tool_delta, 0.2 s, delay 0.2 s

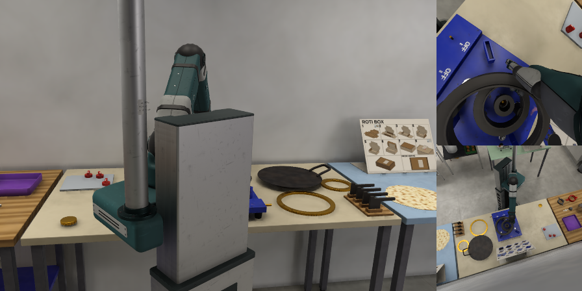R -20 521 1512, 60 80 -3, -80 60 4, 0, tips 63 96 80, 22 57 94, 5 53 85. Base. Camera 1464, 1 26 97, 100 -3 0

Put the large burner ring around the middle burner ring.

R501504500500500500500t500500500i500500499m500499499 B500500500
